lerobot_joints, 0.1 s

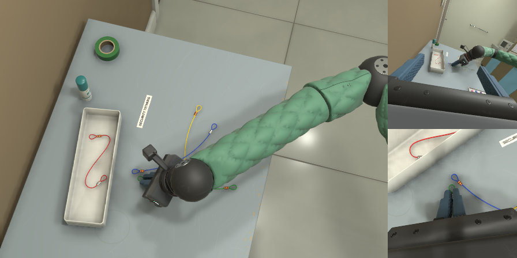R joints 63 62 -64 115 -131 80 63, 803 -377 866, 55 -12 -83, -21 -98 0, 5. L joints 68 33 -53 85 136 -54 128, 893 10 1098, -1 -100 -7, -99 0 14, 110. Torso joints 558. Camera 600 14 2251, 9 -37 -93, -97 -26 1
{"right_j1.pos": 63.0, "right_j2.pos": 62.1, "right_j3.pos": -64.0, "right_j4.pos": 115.0, "right_j5.pos": -130.9, "right_j6.pos": 80.1, "right_j7.pos": 62.7, "right_grip.pos": 5, "left_j1.pos": 68.0, "left_j2.pos": 32.8, "left_j3.pos": -53.4, "left_j4.pos": 85.4, "left_j5.pos": 135.8, "left_j6.pos": -53.6, "left_j7.pos": 127.7, "left_grip.pos": 100, "t1.pos": 557.8}

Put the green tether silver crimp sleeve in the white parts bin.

{"right_j1.pos": 64.2, "right_j2.pos": 62.1, "right_j3.pos": -63.1, "right_j4.pos": 115.3, "right_j5.pos": -129.5, "right_j6.pos": 81.5, "right_j7.pos": 62.1, "right_grip.pos": 0, "left_j1.pos": 68.0, "left_j2.pos": 32.8, "left_j3.pos": -53.3, "left_j4.pos": 85.4, "left_j5.pos": 135.8, "left_j6.pos": -53.6, "left_j7.pos": 127.7, "left_grip.pos": 100, "t1.pos": 557.9}
